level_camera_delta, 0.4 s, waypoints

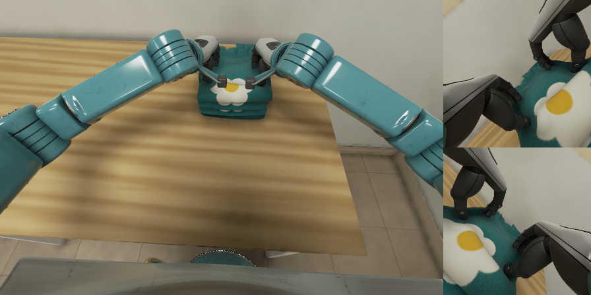R 100 373 456, -6 95 32, -14 -32 94, 39, tips 15 19 125, 21 73 126, 4 73 125. L -27 373 467, 9 94 32, -23 33 -91, 38, tips 15 -19 125, 21 -72 126, 4 -73 125. Base. Camera 1267, 0 86 51, 100 0 0

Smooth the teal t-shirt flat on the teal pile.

R500484498501500500507t500495500i500500500m500502500 L500482498501500500505t500504500i500499500m500499500 B500500500
